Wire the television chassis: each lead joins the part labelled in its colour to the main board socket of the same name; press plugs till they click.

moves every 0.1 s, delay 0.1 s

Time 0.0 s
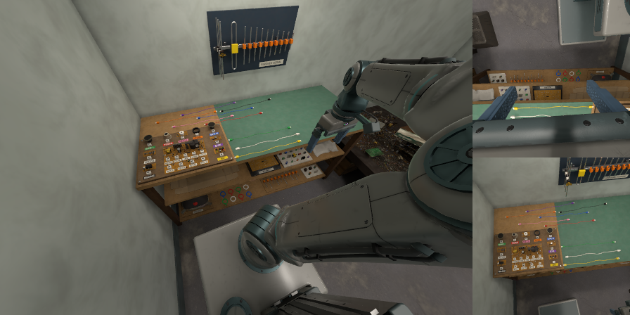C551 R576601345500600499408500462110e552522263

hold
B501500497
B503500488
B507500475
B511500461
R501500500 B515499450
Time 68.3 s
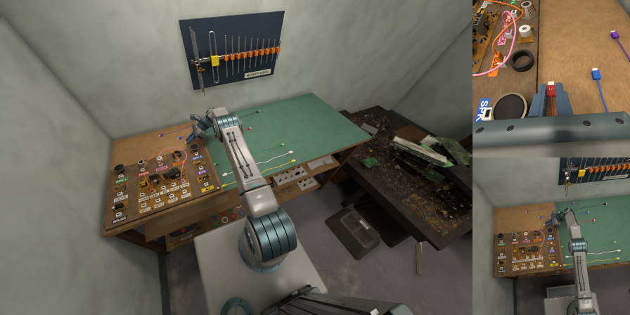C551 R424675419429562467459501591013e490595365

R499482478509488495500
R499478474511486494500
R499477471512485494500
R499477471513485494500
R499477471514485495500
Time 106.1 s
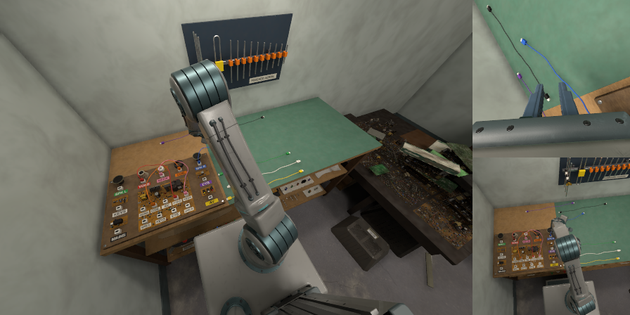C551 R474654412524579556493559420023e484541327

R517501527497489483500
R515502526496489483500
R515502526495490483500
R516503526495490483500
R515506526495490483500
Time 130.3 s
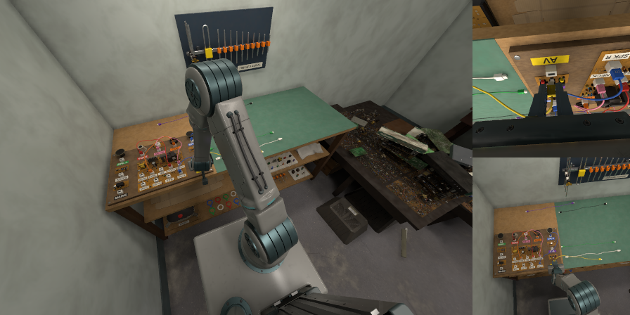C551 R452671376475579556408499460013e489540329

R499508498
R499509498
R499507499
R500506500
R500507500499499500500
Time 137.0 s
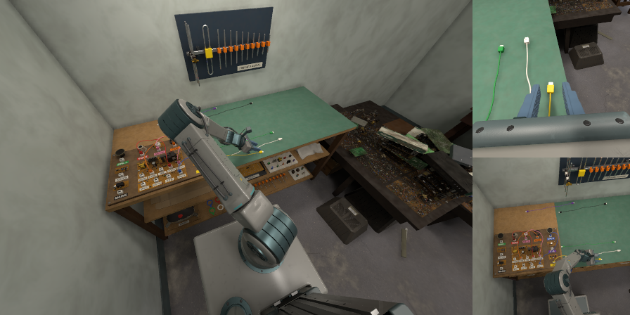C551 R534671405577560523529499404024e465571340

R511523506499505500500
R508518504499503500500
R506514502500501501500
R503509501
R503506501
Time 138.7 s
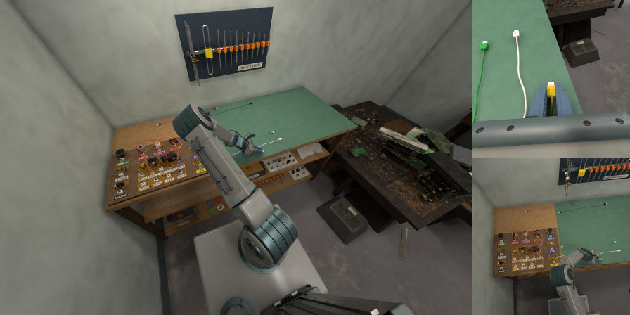C551 R539679408577561518523499403013e468576346

R500487500
R500491500
hold
R500499500
hold
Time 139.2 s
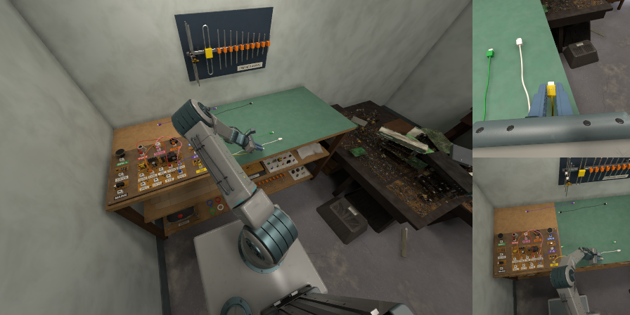C551 R539675408577561518523499403013e468573344

hold
R496496499501501501500
R490491497503502503500
R479482494507503507500
R470474492510504510500
R463468490512506512500
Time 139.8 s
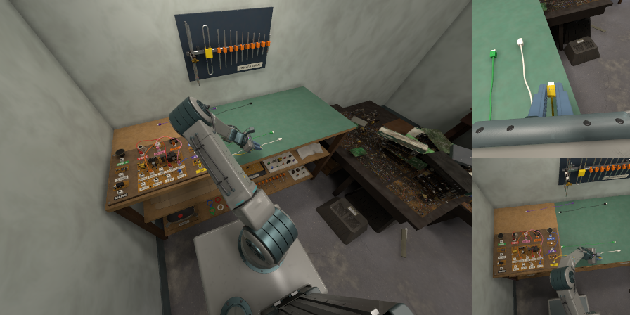C551 R533670406574564520520506402013e468564338

R459468489512507514500e501461466
R455470488512507515500e502463464
R452473487512507515500
R450479486512508515500
R449485486511509515500
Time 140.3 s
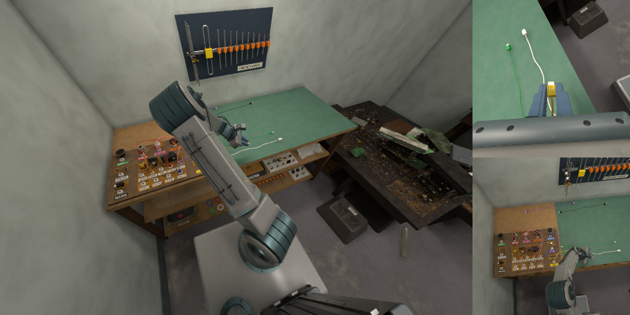C551 R511655400559576527504530405013e469547321

R447491486510509515500
R446495486510508516500
R445498485510508516500
R446499485510509516500
R446500485509509516500
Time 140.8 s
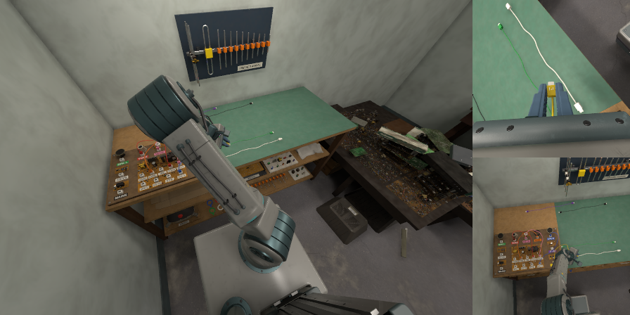C551 R484652393542584534480545413013e468541308

R446500486508509517500
R445500486508509517500
R445500485508509517500
R445500485507509517500
R446500485506509517500e489504480
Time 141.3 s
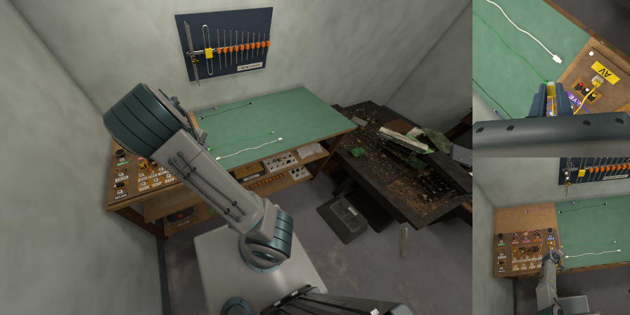C551 R457652385523588541453548426013e464540298

R446500486506509518500
R445500485506509518500
R445500485505509518500
R446501485504509518500
R446502485504509518500
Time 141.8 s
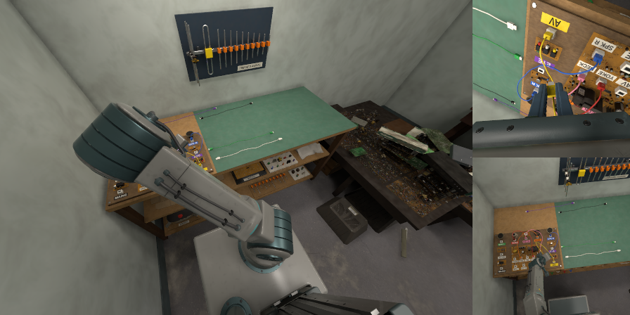C551 R430652378504588548429536439013e458543289

R446503486504509518500
R449511486503509518500
R454518488503509518500
R464526490502508517500
R474531493502506515500
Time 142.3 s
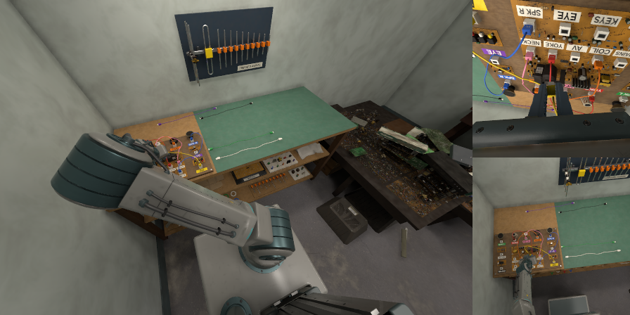C551 R405657371486583554412514454013e449552282

R485531496501504512500
R492526498501503509500
R497518499500502505500
R499511499
R500505500
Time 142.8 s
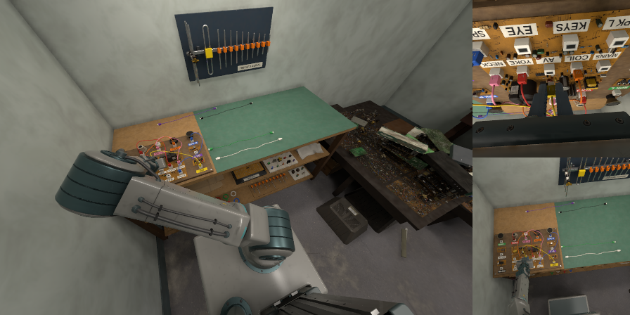C551 R399670369476579556408501460013e444559284

hold
hold
R501501502500501500500
R501503503
R501505502499501500500
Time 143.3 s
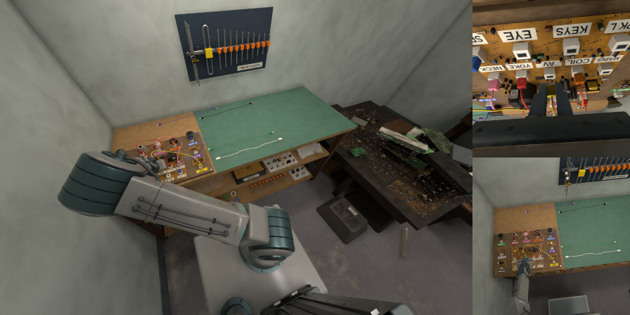C551 R399671370477579556408501461013e444560285

R501505501
R500505500
R500506500
R500506500
R501507500
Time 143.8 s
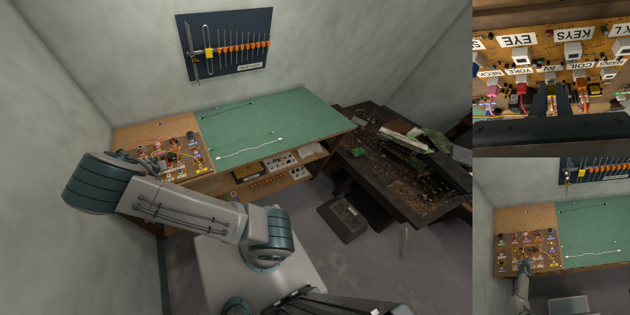C551 R399674370477580556408500461013e443561286

R500507501
R500509501499500499500
R500511501
R500512501498500499500
hold
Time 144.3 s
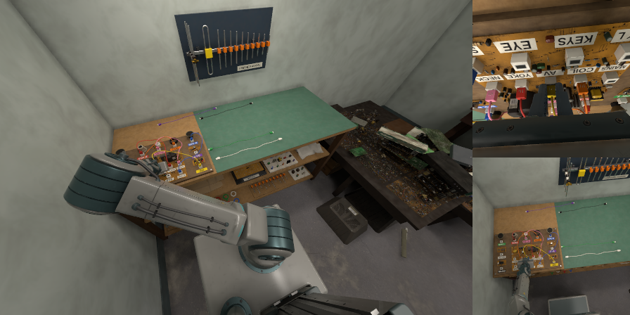C551 R399676370477580556408500461013e442563287

hold
R501504500499500499500
R501500500500500500500
R501499500
hold
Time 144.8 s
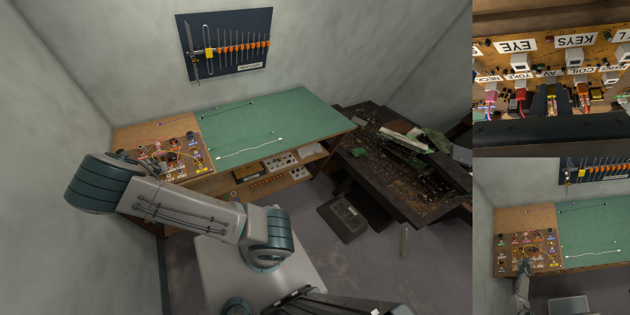C551 R399676370477580556408500461013e442563286

hold
R501498500500500499510
hold
R500499500501500500500
hold
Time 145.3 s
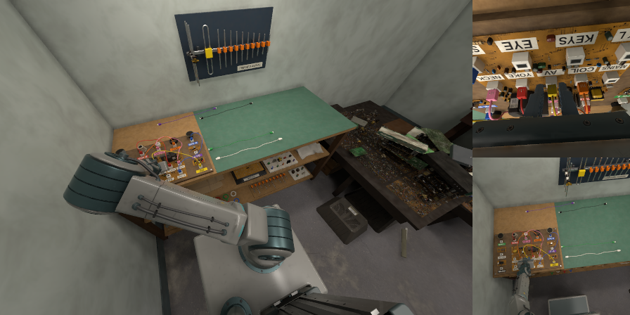C551 R399675370477579556408501461023e442563286

R501498498
R503493495499501500500
R505487491497501501500
R508480489494502502500
R511476490490504503500
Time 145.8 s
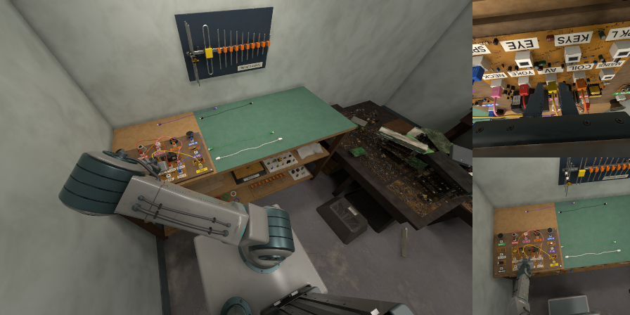C551 R401671367477581553407498463023e446557285

R512473495486507504500
R513474500483508505500
R514476504482508505500
R517479507482508505500
R520483508482509505500
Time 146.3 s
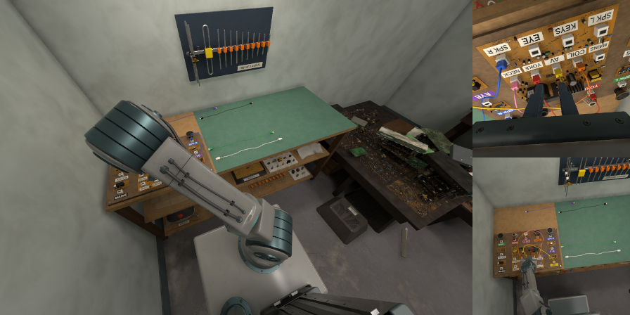C551 R408659366476591533404482478023e462542300

R524487510482509505500
R527491511482510505500
R528494513483510505500
R529497513483510504500
R530498513483510504500
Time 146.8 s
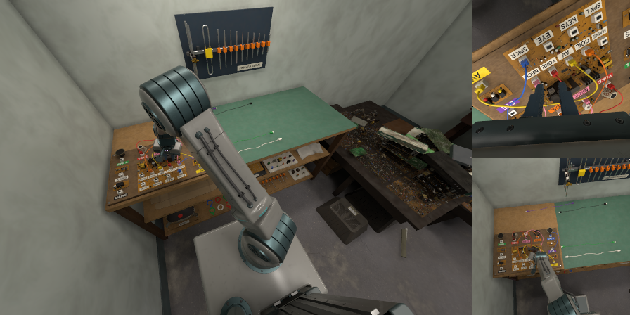C551 R421654372472595509404471502023e477538316

R531500513483511504500
R531501513484512504500
R532501513484512504500
R532500514484512503500
R534500515484512503500
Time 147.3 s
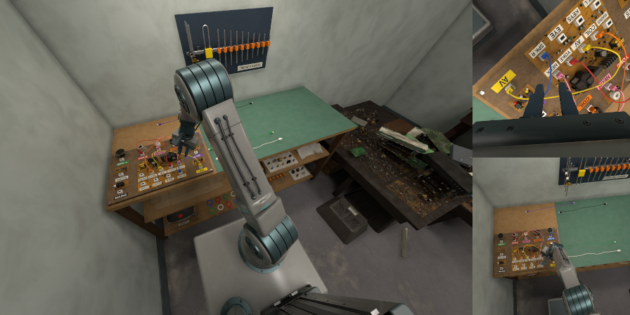C551 R436654379465593488409470530023e487540328

R534501514484512503500
R535500515484513504500
R536500515485513504500e515510521
R536501515485513504500
R536502515486513504500
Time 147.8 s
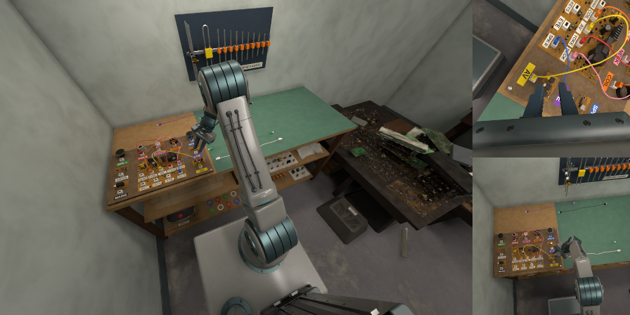C551 R453654386455585473421476556023e495545338

R538504516486514504500
R539505516486514504500
R538508515486514504500
R536513515487514505500
R535518514487515506500
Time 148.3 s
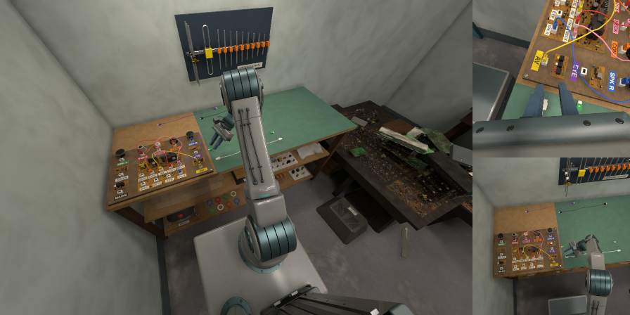C551 R472658394442574466439488578023e506553350

R532523513488514506500
R527525512489513506500
R519526508491511505500
R512524505493509504500
R505519502496506503500
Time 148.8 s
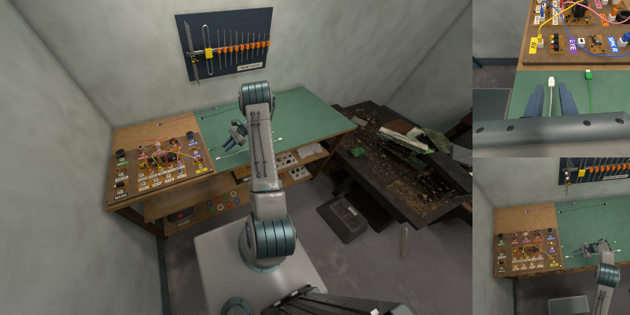C551 R484671399428561468459499591023e516567361

R502513501
R500507500
R500502500500500500500
hold
R500500500
hold
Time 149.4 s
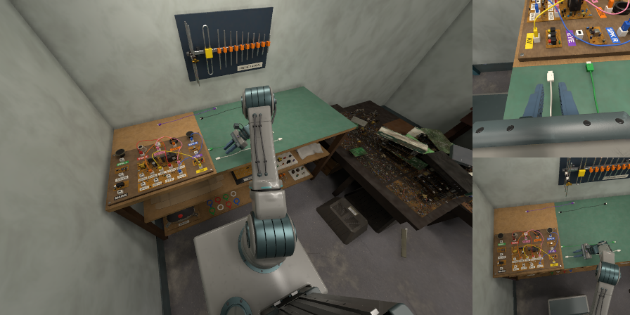C551 R484673400427560469460499592023e518570362

R499501499
R494503497
R488507494500501499500
R480512491499501499500
R476515489499501498500
R480516490
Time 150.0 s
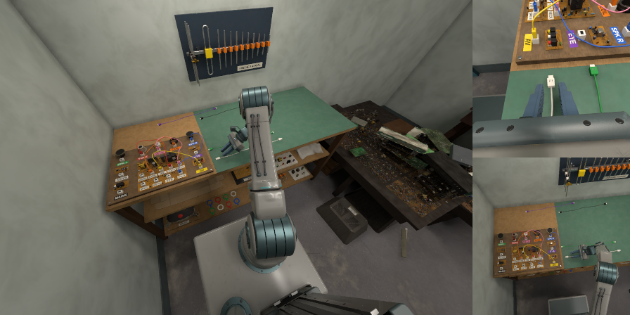C551 R477678396427561469461501592023e514570362

R487514494
R494511497
R496508499
hold
hold
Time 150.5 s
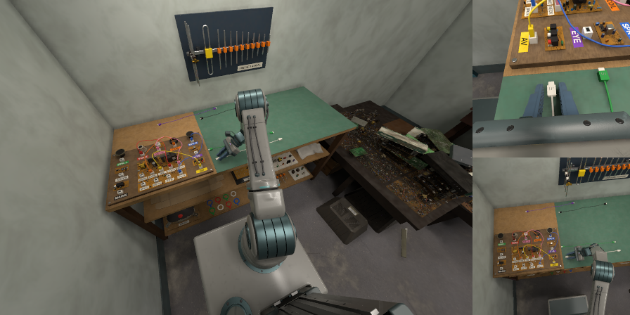C551 R473683394428562469461501592023e512573363

hold
R501500500499500500477
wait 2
R500500500
R500498500
R500494500e496495497
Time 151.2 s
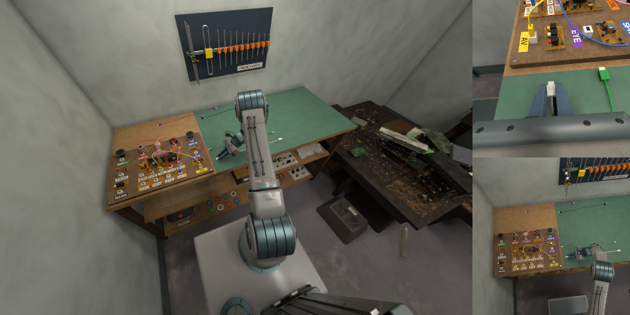C551 R473683394428561468461502592013e512573363

R500489500
R500486499
R500485499
R500487500
R499491500
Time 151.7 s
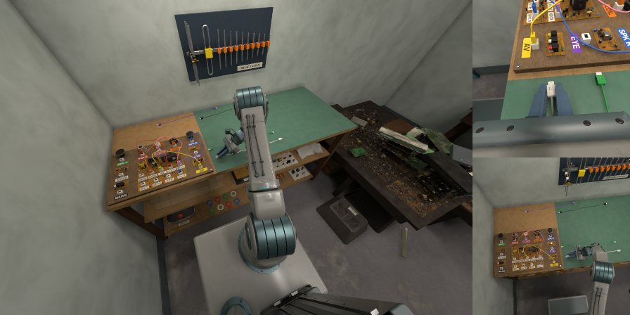C551 R474677394428562469461502592013e511568361

hold
hold
R500500500
hold
R500499500501500500500
R497497498502498499500
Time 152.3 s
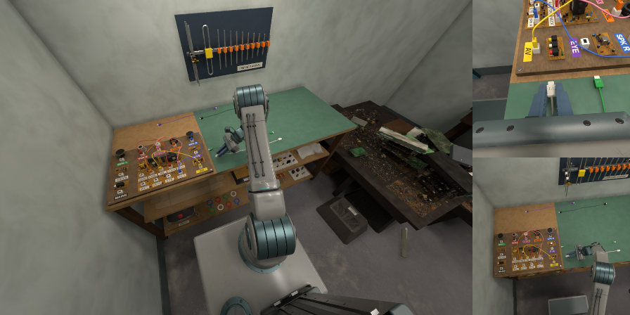C551 R473675394428562469461501592013e511568361

R493493496505496498500
R486488493509493496500
R481482490512491495500
R478479488514489494500
R477478487515489494500
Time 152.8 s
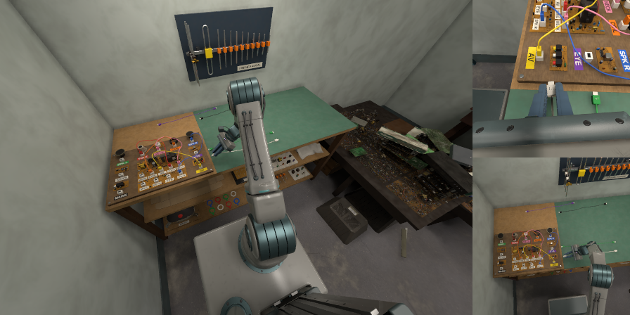C551 R467669390436571471450490586013e505557353

R476478487515488494500
R475478487515488494500
R475479487515488493500
R474481486515488493500
R473483485515488494500
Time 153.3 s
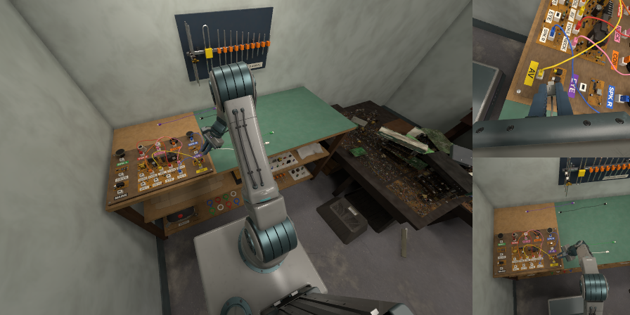C551 R454658384450584479431476569013e496543338

R472485485515489494500
R472487485515489494500
R470490484516488494500
R470493483516488494500
R469495483516488494500
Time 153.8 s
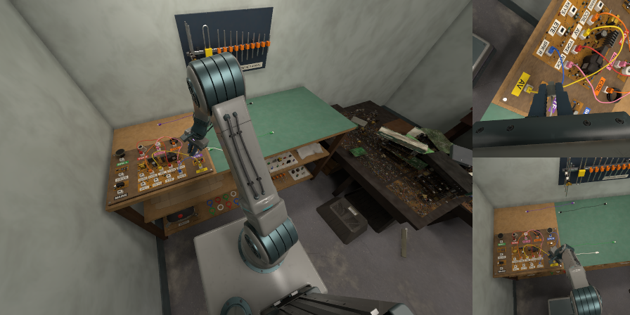C551 R438652375462593496415467542013e490535323

R469497483515489494500
R469498484515489494500
R470499484515489493500
R470499483515488493500
R469500483516488494500
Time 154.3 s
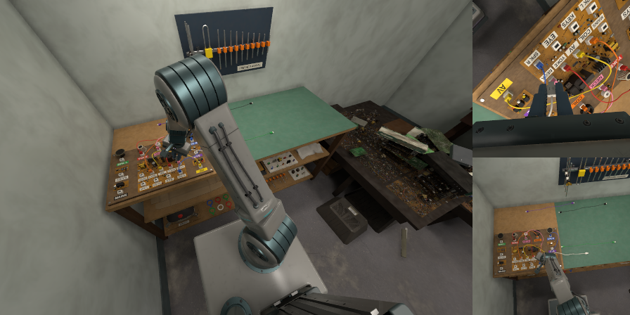C551 R425651367471595512407469518013e480534310

R469501483516488494500
R469502483515488494500
R469502483515488494500
R470505484516489494500
R471508484516489494500
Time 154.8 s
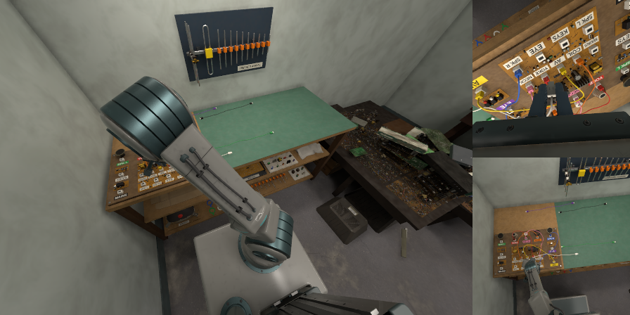C551 R408653358476591534403479488013e466537293

R473514485516488493500
R477519487515488493500
R482524490515489494500
R487527493514489495500
R492527496512491496500
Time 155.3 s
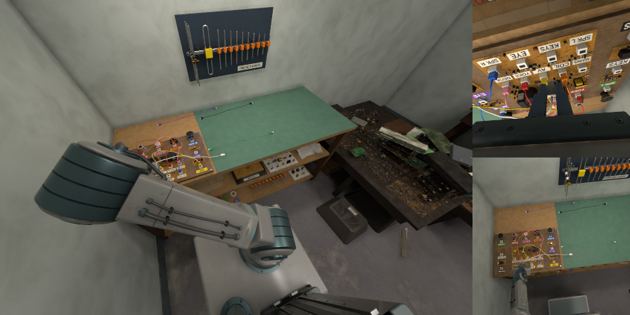C551 R398664353477582552406495465013e451551275

R495524497509493497500
R498517498505496498500
R500510499
R500504501
R500502501500500500500
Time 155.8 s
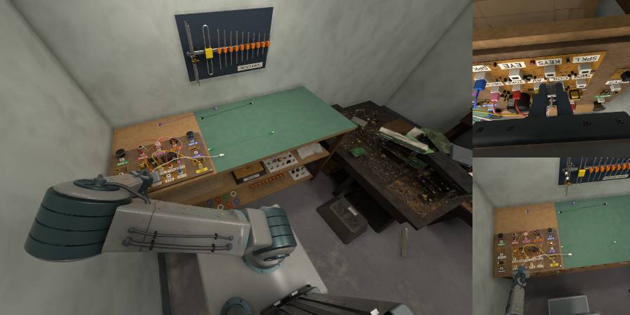C551 R397670353476579556408500461013e445559269

hold
hold
hold
R500503500501501500500
R500507501501501499500
R500508501501501499500
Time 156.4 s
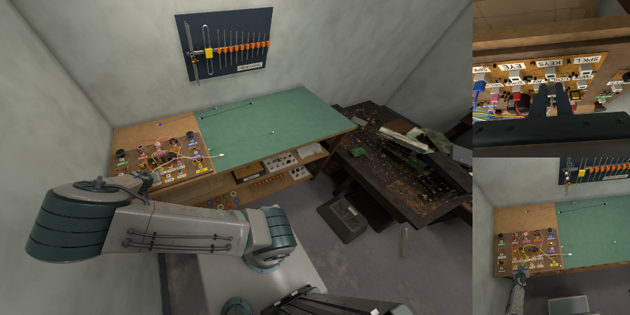C551 R397671353477579557408501461013e443561268

R500507501
R500506500
R500506500
R501508500499500500500
R501509500
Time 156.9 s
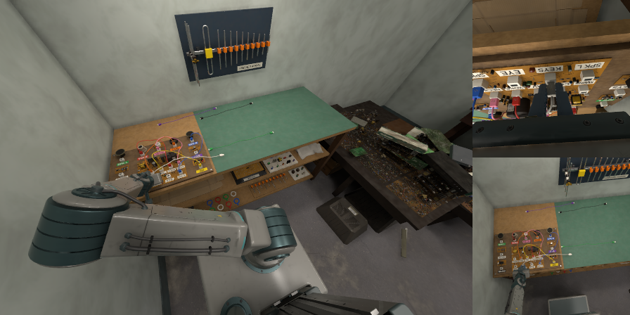C551 R397674353477579558408501462013e442563269

R501512500498500499500
R500513500
hold
hold
R501503500499500499500
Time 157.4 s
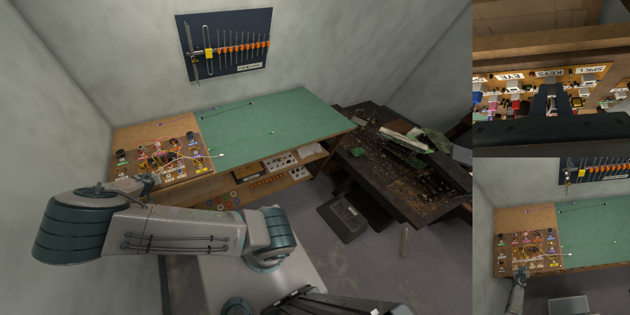C551 R397676353477579557408501462013e441564269

R501499500500500499500
R501498500
hold
hold
R501498500500500500510
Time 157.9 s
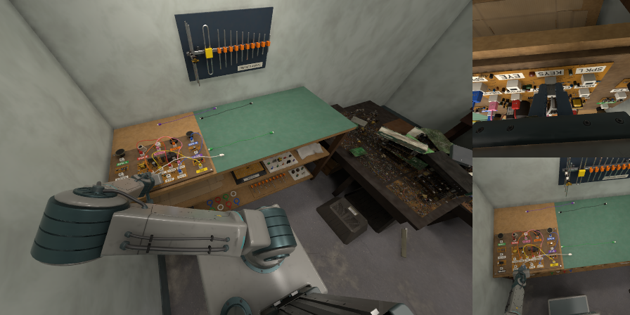C551 R397675353477579557408501462013e442564269

hold
hold
R500500500
R501498498
R503493495
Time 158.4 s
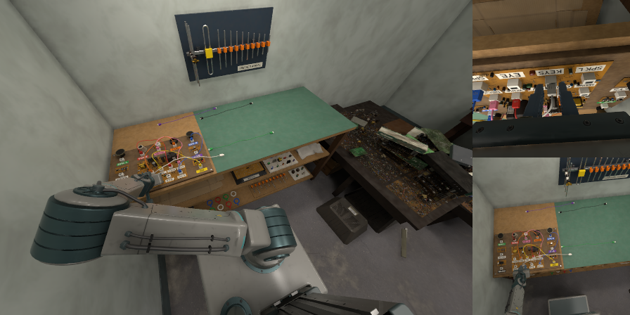C551 R398674353477579557408501462023e442563268

R506486492500499498500
R508477490500497494500
R511471492499495490500
R513469497499493486500
R515472505498491483500
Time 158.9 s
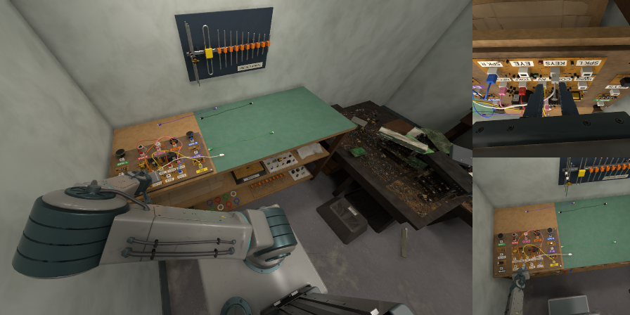C551 R402664349484582555411512456023e448554266

R517475511498490482500
R522481516497490482500
R524486519497490482500
R526491520496490482500e506493522
R527495520496490483500
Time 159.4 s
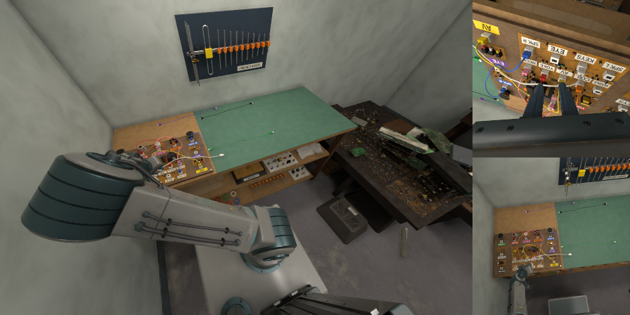C551 R412655357501587550428535440023e454547275

R527497521495491483500
R527499521495490483500
R527500521494490483500
R528500520494490484500
R528499521493490484500
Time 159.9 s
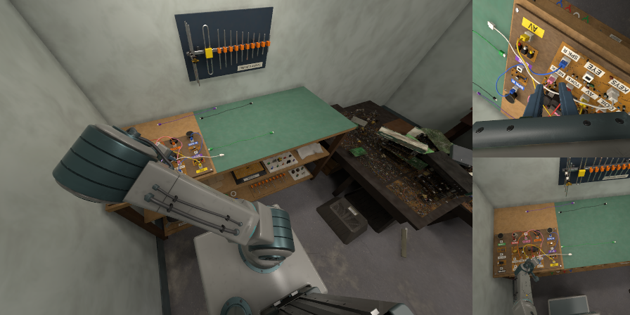C551 R426654367519588543452546426023e455546287

R527500521493490484500
R527500521493490484500
R528500520492490484500
R528500521491490485500
R528500521491490485500
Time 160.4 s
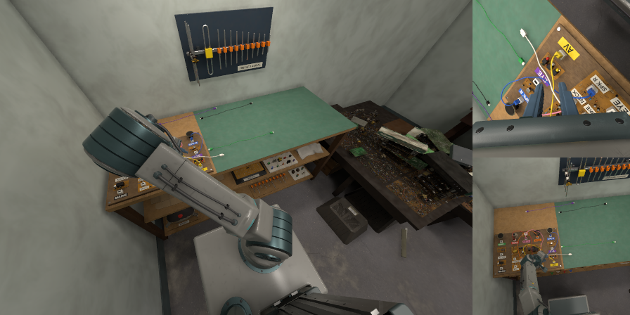C551 R441654379537586535482544412023e456548299

R527500521491490485500
R527500520490490485500
R528501521490491485500
R528502521490491486500
R527503521489491486500
